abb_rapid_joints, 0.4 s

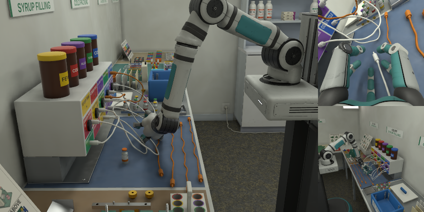R joints -19 55 110 -85 64 -17, 576 -56 844, 34 -83 -44, -17 40 -90, 57, tips 0 -36 147, 34 -11 147, 22 28 146, -23 30 146, -34 -11 146. Torso joints 697. Base. Camera 496 1192 1375, 2 -94 -33, -100 -2 -2
MoveAbsJ [-19.5,55.0,109.7,-85.2,64.3,-16.9], vmax, fine, tool0;
g_MoveTo 57.1;
Set_thumb [0.0,-36.2,146.6];
Set_index [34.3,-10.9,146.6];
Set_middle [22.4,27.8,145.6];
Set_ring [-22.7,30.3,146.4];
Set_little [-34.5,-11.1,146.4];
Set_torso [697.0];
Set_base [0.0,0.0,0.0];

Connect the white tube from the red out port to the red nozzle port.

MoveAbsJ [-9.5,38.1,115.5,-68.2,39.7,-42.9], vmax, fine, tool0;
g_MoveTo 62.5;
Set_thumb [0.0,-36.2,146.0];
Set_index [33.9,-10.7,146.3];
Set_middle [22.9,33.2,147.6];
Set_ring [-21.2,29.2,146.3];
Set_little [-34.6,-11.3,146.3];
Set_base [0.0,0.1,0.0];
